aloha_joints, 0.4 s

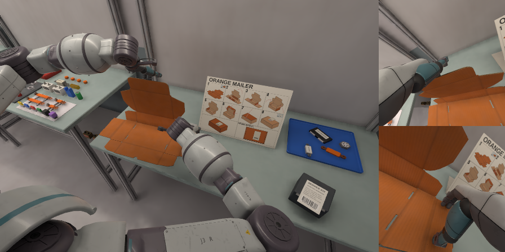R joints 81 55 -66 118 34 -75 66, 702 -209 22, 1 1 -100, 100 -7 1, 90, tips 18 2 153, 30 112 155, 6 114 153. L joints 124 29 -84 104 62 -103 89, 747 31 276, -9 5 -99, -93 -36 6, 0, tips 84 -118 98, 33 -100 130, 7 -105 137. Torso joints 410. Base. Camera 133 -469 772, 65 29 -71, 38 -92 -3
[2.164, 0.505, -1.474, 1.815, 1.090, -1.798, 1.558, 0.00, 0.084, -0.118, 0.098, 0.033, -0.100, 0.130, 0.007, -0.105, 0.137, 1.420, 0.954, -1.156, 2.057, 0.597, -1.315, 1.157, 0.76, 0.018, 0.002, 0.153, 0.030, 0.112, 0.155, 0.006, 0.114, 0.153, 0.410, 0.000, 0.000, 0.000]

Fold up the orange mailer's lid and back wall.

[2.105, 0.633, -1.456, 2.075, 1.201, -1.668, 1.501, 0.00, 0.084, -0.118, 0.098, 0.033, -0.100, 0.130, 0.007, -0.105, 0.137, 1.403, 0.944, -1.171, 2.029, 0.592, -1.305, 1.158, 0.77, 0.021, 0.003, 0.153, 0.030, 0.114, 0.155, 0.006, 0.115, 0.154, 0.411, 0.000, 0.000, 0.000]
